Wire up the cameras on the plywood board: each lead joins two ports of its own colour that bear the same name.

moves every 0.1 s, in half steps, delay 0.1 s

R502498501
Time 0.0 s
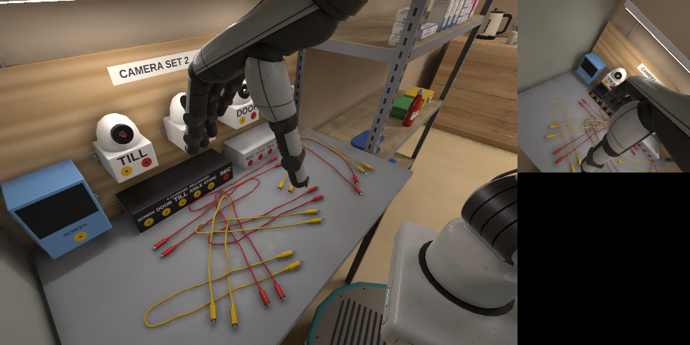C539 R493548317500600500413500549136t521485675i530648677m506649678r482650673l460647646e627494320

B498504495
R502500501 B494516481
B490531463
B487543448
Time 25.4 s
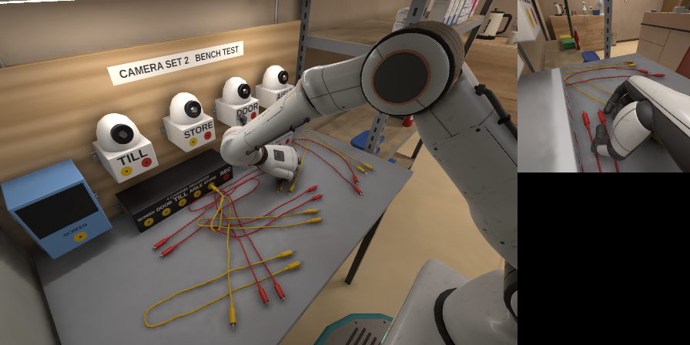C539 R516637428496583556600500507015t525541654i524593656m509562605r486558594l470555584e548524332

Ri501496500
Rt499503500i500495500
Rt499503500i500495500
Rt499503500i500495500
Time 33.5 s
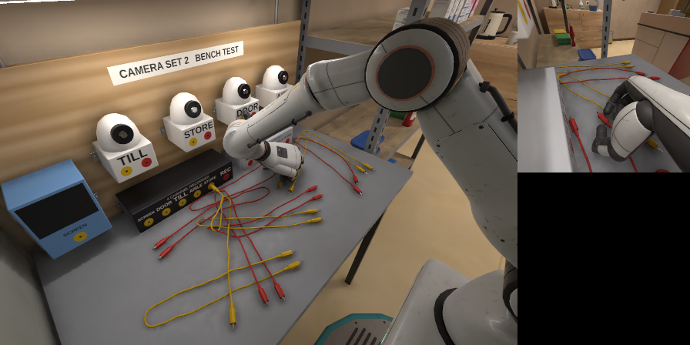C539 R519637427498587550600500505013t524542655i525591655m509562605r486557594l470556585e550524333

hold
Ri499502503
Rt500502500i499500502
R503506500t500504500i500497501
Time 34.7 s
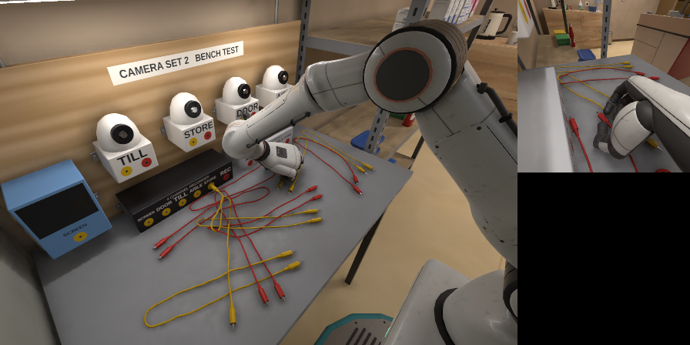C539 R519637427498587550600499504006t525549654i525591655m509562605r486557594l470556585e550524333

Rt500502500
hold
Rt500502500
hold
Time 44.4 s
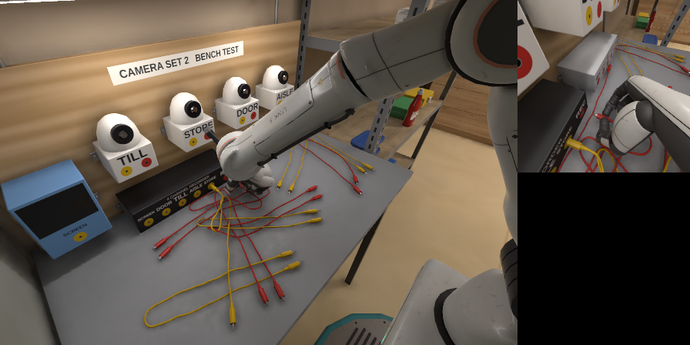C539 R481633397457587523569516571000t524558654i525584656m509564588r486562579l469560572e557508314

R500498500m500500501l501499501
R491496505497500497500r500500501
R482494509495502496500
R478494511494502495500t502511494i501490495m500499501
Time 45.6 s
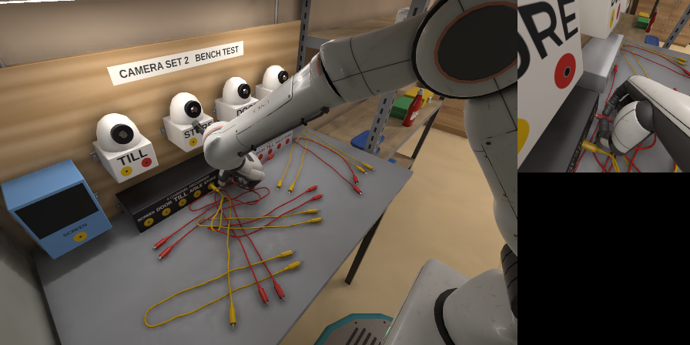C539 R475632400460590520570516570000t524558654i525584656m509564588r486562579l469560572e553512317

Rt504520489i504481490
Rt505523486i505478487
Ri504477486
R498496499500500500500t505523485i505477486
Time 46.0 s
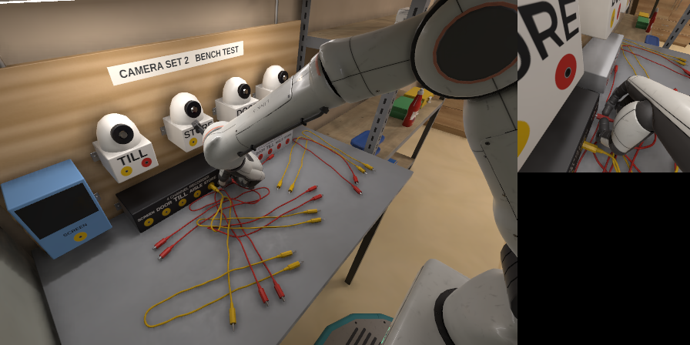C539 R475632401460590520570516569000t524559654i525585656m509564588r486562579l469560572e553512317

R496494502498502499500
R490492502498502499500
R491496505
R489496507
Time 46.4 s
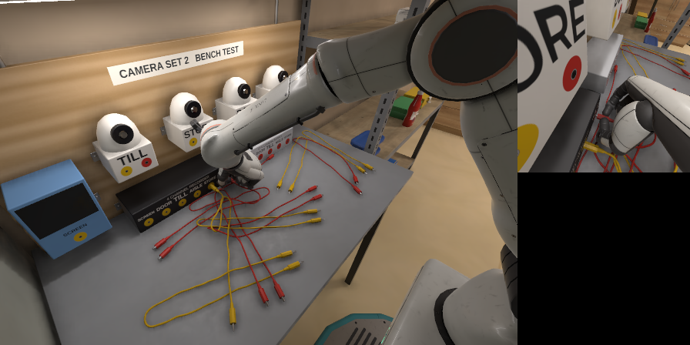C539 R474632401462590519571516568000t524559654i525585656m509564588r486562579l469560572e552513318

R485492509
R485492509
R491494505
R491496505
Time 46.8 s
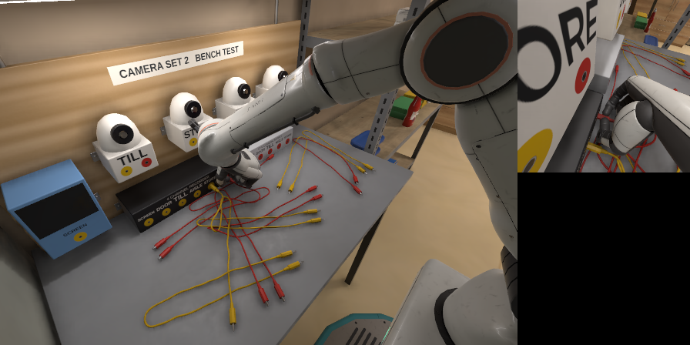C539 R473632402462591519572516568000t523559653i525585656m509564588r486562579l469560572e551514318

hold
hold
R496496502t503514492i503485492
R500496500t501502499i501497499
Rt500499500i500501500
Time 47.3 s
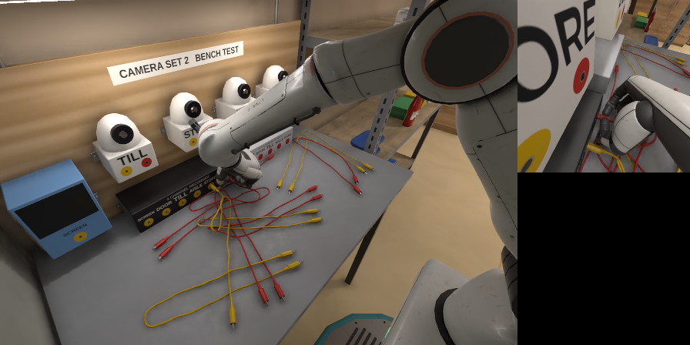C539 R473632402461590519571516568000t523559653i525585656m509564588r486562579l469560572e551514318

R503494500t500498500i500501500
R513486497t500498500i500502500
R528474494503500500500t500497500i500502500
R546462507508500499500t500489500i499506500m500499505r500498503l501498503
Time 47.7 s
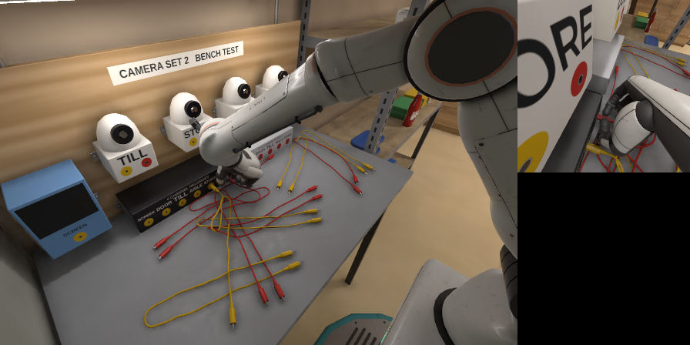C539 R474631402461590519571516568000t523557654i525587656m509564588r486562579l469560572e552513318

R561462524514498499500t501488501i499504500m500498510r500498505l500498504
R569472546518498500500i499501500m499498512r500497510l501497508
R570486563520498498500i500498500m499500509l501499505
R559514567517498495500m500500506r500500505
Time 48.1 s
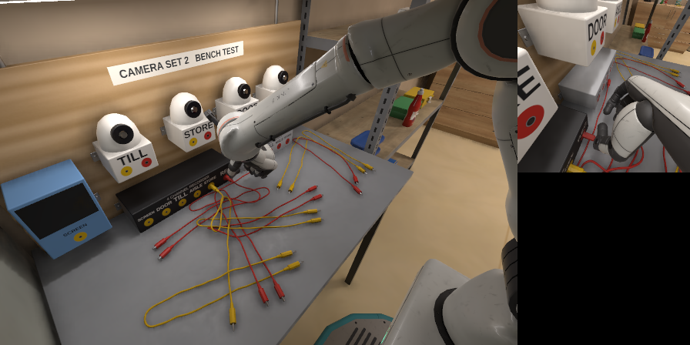C539 R486624407461588528570509571010t524545654i524591656m509561598r486559585l469557577e560507316

R546532558512500495500r500500503l501500502
R526526534m500500502r500500503l500500502
R511510512l500500502
Rm500501501r500499502l500500502
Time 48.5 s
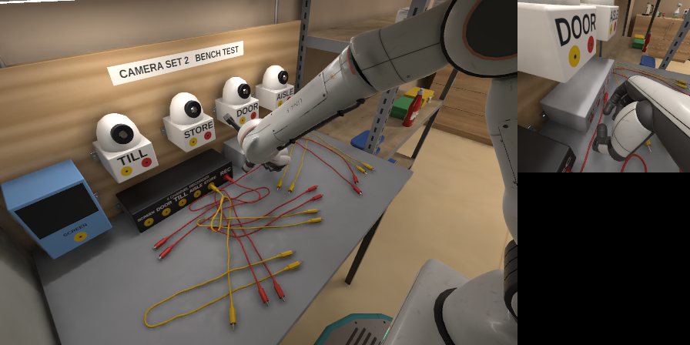C539 R496628419463587534570501572011t524544655i525590656m509561604r486558591l469556581e561508320

R500500497501502498500l501500502
Rl501500502
Rl501499502
R502500501
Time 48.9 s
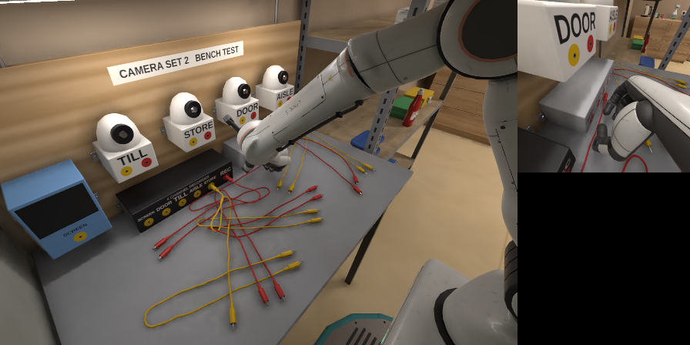C539 R496628419464587535570500571011t524544655i525590656m509562605r486557593l470556584e560509321

R498508512
R494516521
R491520526
R494520523
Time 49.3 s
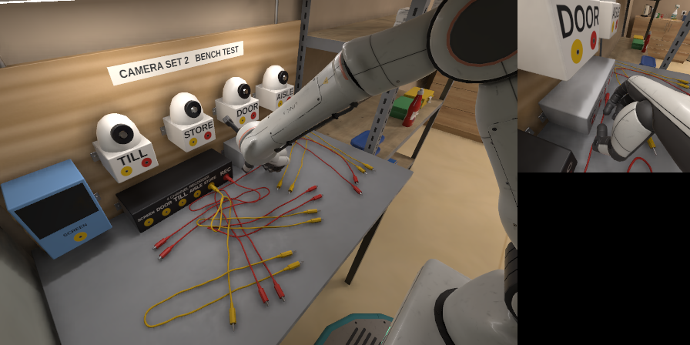C539 R495630422465587535570500571011t524544655i525590656m509562605r486557593l470555585e559511323

R497520513
R500520503
R500516500
R501514498
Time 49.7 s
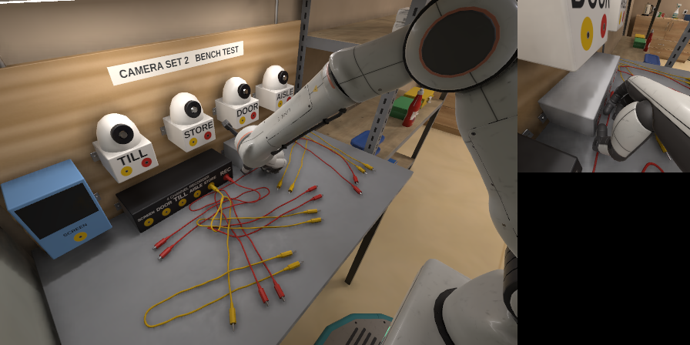C539 R494635425465587535570500571011t524544655i525590656m509562605r486557593l470555585e556514326

R504508495500498500500
R509504489500496500500
R518502481500492500500t500499501
R527502470500486500500i500500501
